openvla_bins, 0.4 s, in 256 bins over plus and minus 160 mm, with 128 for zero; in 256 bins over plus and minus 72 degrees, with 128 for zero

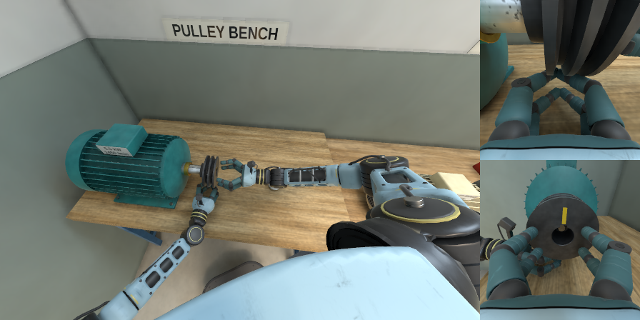R -70 54 637, -99 -8 8, 11 -79 60, 62, tips 19 -40 131, 19 39 131, -19 38 131, -19 -37 131. L -128 105 700, 16 -71 69, 99 14 -9, 0, tips 17 1 129, 19 -8 131, -19 -5 130, -19 5 130. Base. Head -22 52. Camera 1484, 0 -61 -79

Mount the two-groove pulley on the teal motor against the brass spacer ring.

122 123 125 127 126 130 142 128 128 128 128 130 128 128 130 128 128 125 128 128 127 127 128 128 128 0 128 128 128 128 128 128 128 128 128 128 128 128 128 128 128 128 128
